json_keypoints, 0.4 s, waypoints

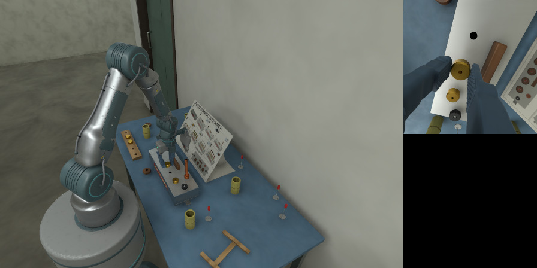R 399 217 128, 0 1 -100, 100 4 0, 30. Base. Camera 87 -681 1009, 39 70 -60, 88 -47 1
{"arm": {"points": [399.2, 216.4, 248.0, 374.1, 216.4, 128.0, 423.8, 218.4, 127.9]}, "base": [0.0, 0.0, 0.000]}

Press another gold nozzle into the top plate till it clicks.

{"arm": {"points": [403.2, 201.0, 234.2, 393.4, 200.8, 114.2, 413.4, 201.7, 114.3]}}
